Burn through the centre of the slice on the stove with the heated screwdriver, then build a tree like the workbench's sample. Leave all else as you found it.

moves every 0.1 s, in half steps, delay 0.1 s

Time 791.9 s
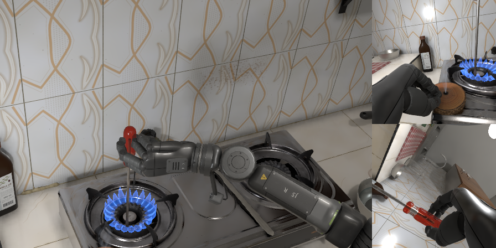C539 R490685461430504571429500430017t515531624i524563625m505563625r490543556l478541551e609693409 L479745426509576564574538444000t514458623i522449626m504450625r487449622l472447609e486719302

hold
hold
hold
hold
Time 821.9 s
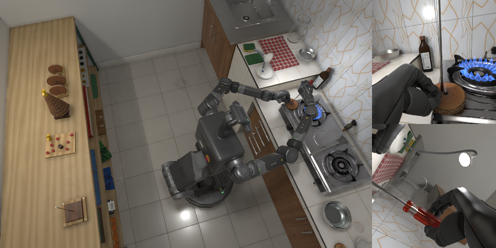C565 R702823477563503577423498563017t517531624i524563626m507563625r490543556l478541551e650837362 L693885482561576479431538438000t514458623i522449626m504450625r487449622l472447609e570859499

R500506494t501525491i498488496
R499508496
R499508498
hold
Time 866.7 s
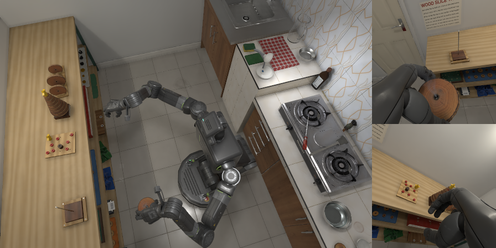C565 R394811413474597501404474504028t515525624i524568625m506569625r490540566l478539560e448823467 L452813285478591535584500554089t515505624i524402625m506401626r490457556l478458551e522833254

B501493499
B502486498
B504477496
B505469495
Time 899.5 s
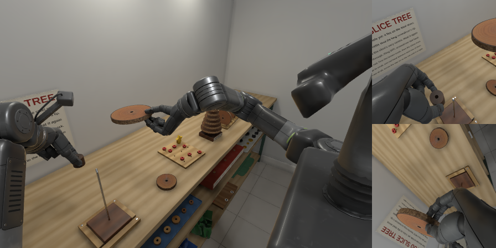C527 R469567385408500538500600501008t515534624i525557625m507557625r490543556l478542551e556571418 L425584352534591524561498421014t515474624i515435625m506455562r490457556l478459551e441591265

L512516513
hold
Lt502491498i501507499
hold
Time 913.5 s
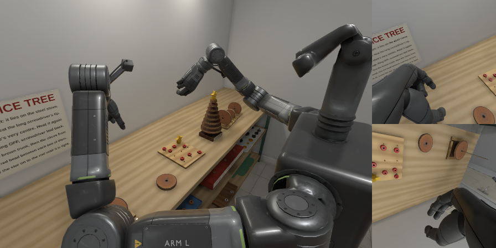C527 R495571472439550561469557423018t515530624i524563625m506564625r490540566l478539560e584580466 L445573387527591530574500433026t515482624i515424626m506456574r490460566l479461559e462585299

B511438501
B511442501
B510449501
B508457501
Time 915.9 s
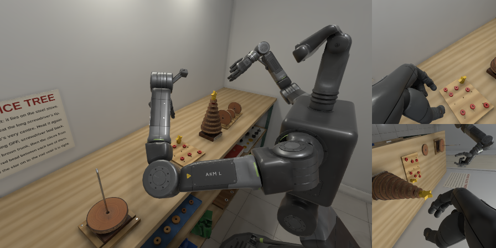C527 R569572535443572541449509414028t515525624i524568625m506569625r490540566l478539560e649587508 L483590437532592523559500419020t515478625i515429626m506456574r490460566l479461560e484595345

R553536523487506502500 L571564550501522498500
R533550514491504501500 L571562550502522501500
R517564506 L571562550502522501500
R504572499 L570562550500522500500
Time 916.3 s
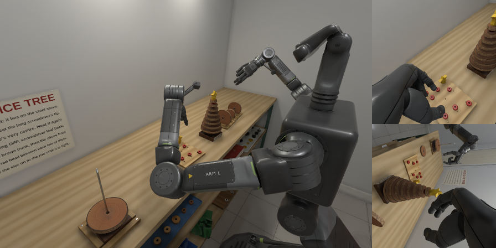C527 R579581540444574537446500416028t515525624i524568625m506569625r490540566l478539560e663586504 L498603448536592518544500410020t515478625i515429626m506456574r490460566l479461560e488604352

R499578496500500500500 L570564550500522500500
R499578496e551446475 L568562549501522498500
R501578498e542424476 L560566542501518498500
R501578498e525434483 L550566532502514501500
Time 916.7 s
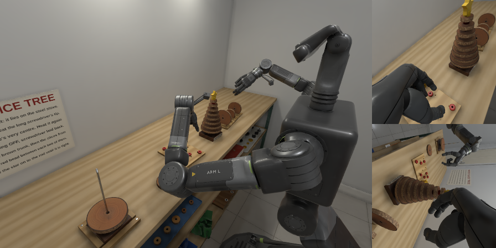C527 R579600540444574537445500416028t515525624i524568625m506569625r490540566l478539560e676576498 L514619460539591511528499404020t515478625i515429626m506456574r490460566l479461560e494613362

R501580498 L533570522502510501500
R501578498 L519574513500506500500
R499572497 L509574505
R499570496 L503572499
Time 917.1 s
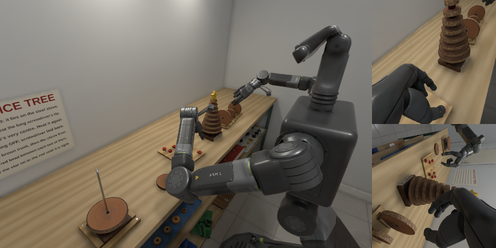C527 R579617540444574537445500416028t515525624i524568625m506569625r490540566l478539560e677573497 L519635464540591509523500403020t515478625i515429626m506456574r490460566l479461560e498621363

R501562496 L499562496e512522483
R501546496 L499548497
R501524498 L499528497
hold
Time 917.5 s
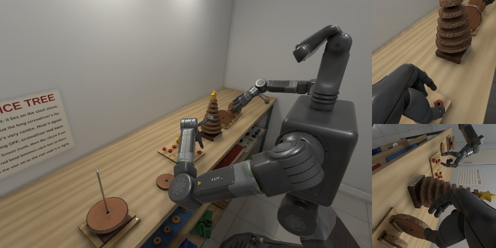C527 R579627540444574537445500416028t515525624i524568625m506569625r490540566l478539560e676576497 L519645464540591509523500403020t515478625i515429626m506456574r490460566l479461560e500624361

hold
L501496498
hold
hold
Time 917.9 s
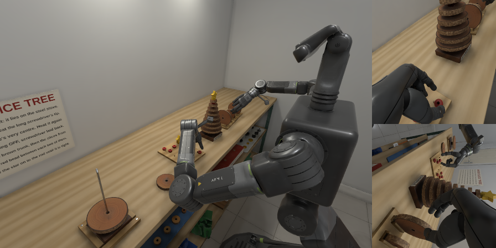C527 R580628540444574537445500416028t515525624i524568625m506569625r490540566l478539560e676576497 L519646464539591509523500403020t515478625i515429626m506456574r490460566l479461560e500625360

R497496497 L499496497
hold
R498496495
L499498496
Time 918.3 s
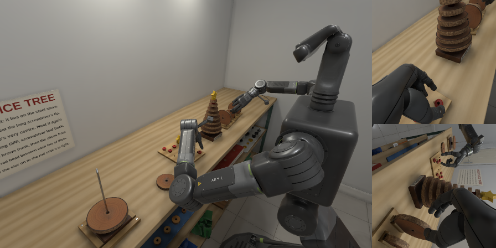C527 R579628540444574537445500416028t515525624i524568625m506569625r490540566l478539560e676577497 L519645464539591509523500403020t515478625i515429626m506456574r490460566l479461560e500625360

hold
hold
L498510499
L498520499500502500500
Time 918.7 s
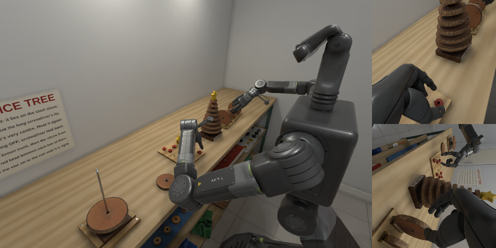C527 R579628540444574537445500416028t515525624i524568625m506569625r490540566l478539560e676576497 L519646464539591509523500403020t515478625i515429626m506456574r490460566l479461560e500625360

L500516500
hold
hold
L499498496
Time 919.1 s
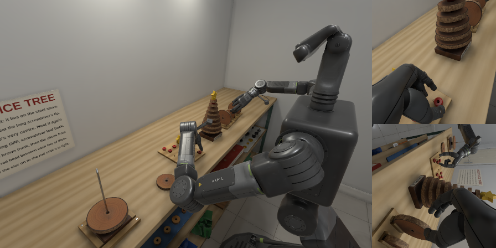C527 R579628540444574537445500416028t515525624i524568625m506569625r490540566l478539560e676576497 L519648464540591509522500402020t515478625i515429626m506456574r490460566l479461560e501626360

R498498499 L499500497
R494508506 L498510499
R487520512 L498522499
R483528513 L498528499
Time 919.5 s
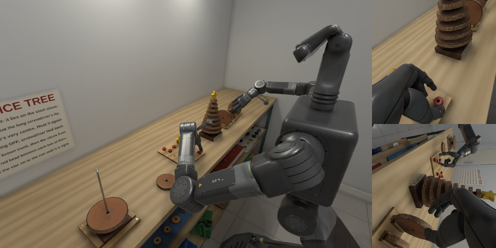C527 R578630541444574537446500416028t515525624i524568625m506569625r490540566l478539560e675582498 L518651464540591509522500402020t515478625i515429626m506456574r490460566l479461560e502626360

R481526512 L498526499503498499500
R484518509 L499522497
R488514504t500503500i500497500m500498500 L499516496t500495500i500503500
R493506502t500505500i500495500m500496500 L501508498t500493500i500506500
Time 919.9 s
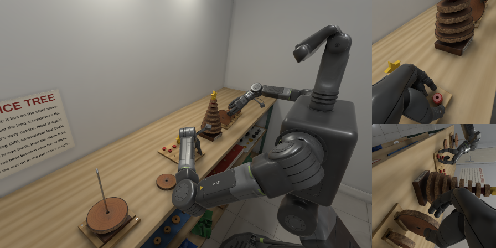C527 R574635544444574537446500416027t515526624i524568625m506568625r490540566l478539560e671591499 L518656464540591510523501403019t515477625i515429626m506456574r490460566l479461560e503629358

R497502501t500505500i500495500m500496500 L501504498
R500498500t500505500i500495500m500496500 Lt500494500i500506500
Rt500504500i500495500m500496500 Lt500498499i500503499
Rt500504500i500495500m500496500 L501500498t500492498i500507498m500500498r500500498l500500498
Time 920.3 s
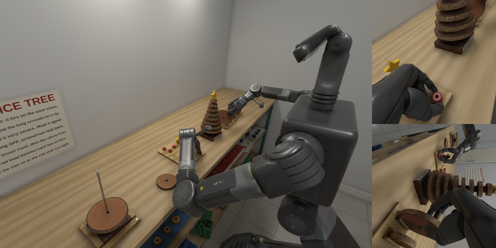C527 R574635544444574537445500416017t515531624i524562626m506564625r490540566l478539560e670592500 L518657464540591510523500403010t515471625i516436626m506456574r490460566l479461560e503629358

Rt500504500i500494500m500496500 Lt500492498i500507498m500500497r500500497l501500497
Rt500504500i500498500m500496500 Lt500494499i500505499m500500497
Rt500499499i500500499m500496500 Lt500493498i501505499m500500497r500500497l501500497
Rt500499499m500495500 Lm500500497r500500497
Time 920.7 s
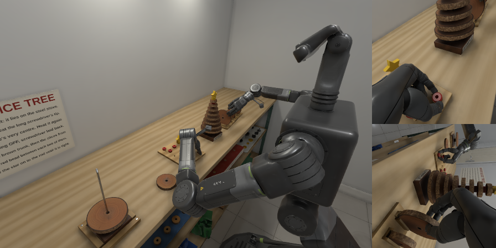C527 R574635544444574537445500416011t515534625i524559626m506559625r490540566l478539560e670592500 L518657464540591510523500403007t515469624i515437625m506456571r490460563l479461557e503629358

Rt500507498i499494499m500499499 Lm500500497l500500498
Rt501517496i498491498m500497498r500501498l501500498 Li501506499m500500497r500499498l500499498
Rt502524492i498488496m500494496r500500497 Lm500500497r500499498
Rt502523492i498487496m499491496l501500497 Lm500500497
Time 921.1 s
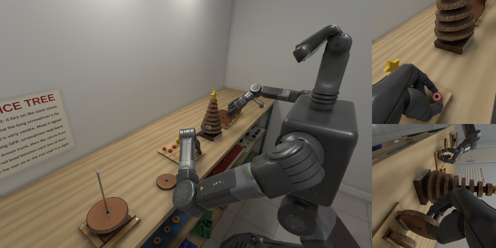C527 R574635544444574537445500416009t515535624i524558626m506558625r490540565l479539559e670592500 L518657464540591510523500403007t515469624i516437625m507456568r490460560l479460554e503629358

Ri498487495r500500497 Lr500499498l500499499
Ri497487495r500500497l501500497
Rr500500497
Rr500500497l500500498 L499500497
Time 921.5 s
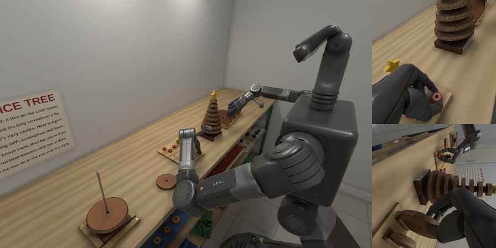C527 R574635544444574537445500416008t515535624i524558626m506558625r491540561l479539556e670592500 L518657464540591510523501403007t515469624i516437626m507456565r490459558l478459553e503629358

Rt503522492r500500497l500500498
hold
Rr499501498l500501498 Lt500493499i500507498r499499499l500500499
R499492497 L501496498
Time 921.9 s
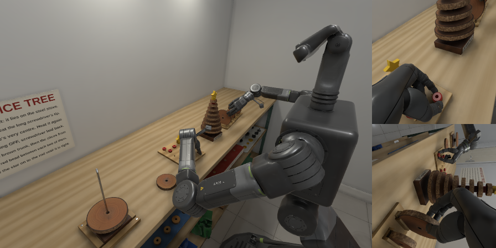C527 R574635544444574537445500416008t515535624i524558626m505558625r491540558l479539553e670592500 L518657464540591510523501403007t515469624i516437626m507456565r490459558l478459553e503629358

R499486497 L501490498m500499499
R501472498 L501478498t501493498i501507498
R501458496i497487495r500502499l500501499 L499462496
R501438496 L499446496
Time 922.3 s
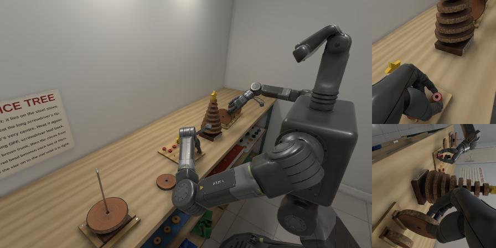C527 R574632544444574536446500416008t515535624i524558626m505558625r490541557l479540552e670591500 L518654464540591510523500403007t515469624i515437625m507455564r490458557l478459552e503628359

R501420498 L501428498t501494498i501506498
R501404498 L501414498t501496499i501504499m500501501r500500501l501500501
R501394496 L499404497m500501502r500500502l501500502
R499386496 L494400494t500496499m500501503r500501502
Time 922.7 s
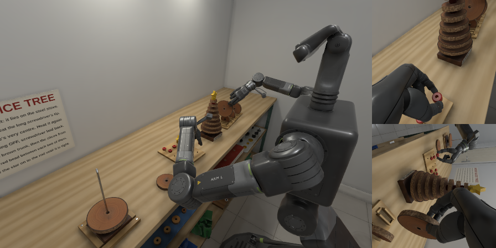C527 R574615544444574537445500416008t515535624i523558626m505558625r490542556l478541551e670587500 L518639464540591510523501403007t515469624i516437625m507456565r490458558l478459553e500623361

R499386497 L484404486500498500500
R499386497 L468412476500494500500
R499386497e452494522 L450422466500490500500
R496394492502498501500 L439430457500486500500
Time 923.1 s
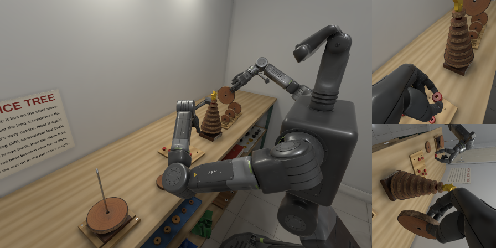C527 R574589544444574536446500416008t515535624i523558626m505558625r490542556l478541551e661587505 L511618460539591512527501404007t515469624i516437625m507456567r490459560l479459554e493612362

R493406485506496500500 L434434454500486500500e473460467
R483424475515494501500 L430434450500486500500
R471450462523490500500 L429436450500484500500
R462472451528486499500 L429438450500484500500
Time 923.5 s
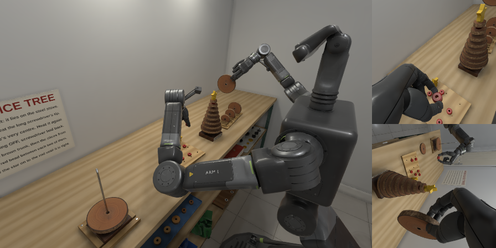C527 R571574541443572540448506415008t515535624i523558626m505558625r490542556l478541551e654585507 L499606452538591515536501407007t515469624i516437625m507456567r490459560l479459554e489606356

R456486443532484499500 L429436450500484500500
R453492441534484499500 L430436452500484500500
R451496439536482500500 L430436452500486500500
R453496439534482499500 L430438452498486499500
